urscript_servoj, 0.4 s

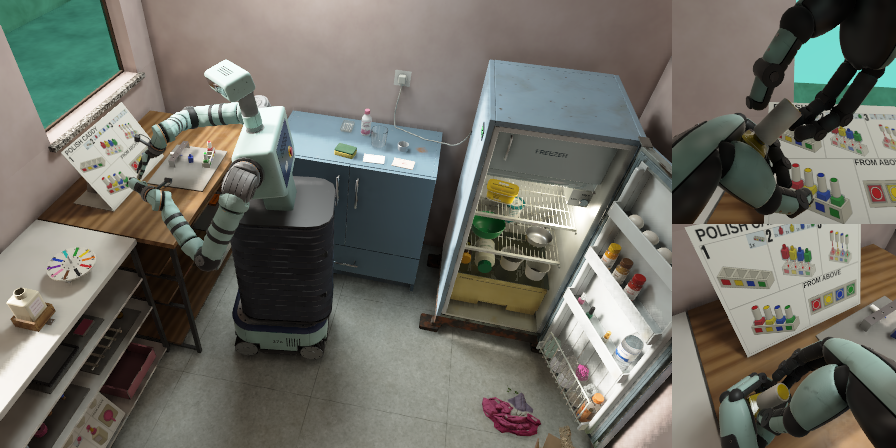R joints 85 25 -54 106 103 -142 -142, 510 45 985, 35 58 -74, 43 -80 -42, 30, tips 13 17 104, 20 60 106, 6 61 105. L joints 28 25 -25 115 22 -36 75, 546 28 929, 39 -81 -45, -86 -13 -50, 0, tips 13 -14 104, 15 -21 79, 4 -29 58. Torso joints 195. Base. Camera -283 1532 2125, 2 -74 -67, -100 -5 3
servoj([1.4871, 0.4346, -0.9394, 1.8556, 1.7910, -2.4708, -2.4809]) # right
rq_move(159) # right
set_thumb([0.013, 0.017, 0.104]) # right
set_index([0.020, 0.060, 0.106]) # right
set_middle([0.006, 0.061, 0.105]) # right
servoj([0.4959, 0.4315, -0.4397, 2.0093, 0.3893, -0.6309, 1.3092]) # left
rq_move(255) # left
set_thumb([0.013, -0.014, 0.104]) # left
set_index([0.015, -0.021, 0.079]) # left
set_middle([0.004, -0.029, 0.058]) # left
set_torso([0.195])
set_base([0.000, 0.000, 0.0000])

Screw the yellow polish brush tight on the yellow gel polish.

servoj([1.4126, 0.4330, -0.8565, 1.8724, 1.7272, -2.4110, -2.5864]) # right
rq_move(219) # right
set_thumb([0.013, 0.026, 0.104]) # right
set_index([0.020, 0.050, 0.106]) # right
set_middle([0.005, 0.050, 0.106]) # right
servoj([0.4956, 0.4322, -0.4395, 2.0102, 0.3900, -0.6315, 1.3094]) # left
set_thumb([0.013, -0.014, 0.105]) # left
set_middle([0.005, -0.032, 0.052]) # left
set_base([0.000, 0.000, 0.0002])
